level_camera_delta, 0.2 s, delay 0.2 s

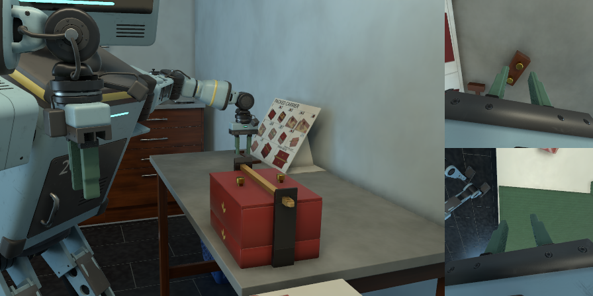R -196 188 582, 1 100 0, 59 -1 -81, 41. L 87 395 1688, 0 100 -1, -96 0 -28, 36. Base. Camera 479, 0 22 98, 100 -1 0

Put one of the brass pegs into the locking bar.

R500500500 L497527503500500500494 B500500500
